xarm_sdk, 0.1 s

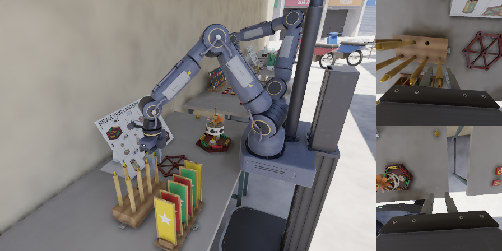R 340 -350 1148, 0 0 -100, 0 -100 0, 28. L 424 428 979, 0 1 -100, -1 -100 -1, 32. Base. Camera 8 988 1460, 40 -81 -43, -90 -43 -2
right.set_servo_cartesian([340.5, -350.1, 1148.0, 179.7, -0.1, 0.1])
right.set_gripper_position(214)
left.set_servo_cartesian([424.2, 427.7, 978.9, -179.6, -0.1, -0.7])
left.set_gripper_position(250)
base.move(0.0, 0.0, 0.0)

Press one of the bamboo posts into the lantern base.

right.set_servo_cartesian([340.3, -350.3, 1147.9, 179.7, -0.1, 0.1])
left.set_servo_cartesian([424.3, 427.3, 979.3, -179.7, -0.1, -0.8])
base.move(0.1, -0.1, 0.0)
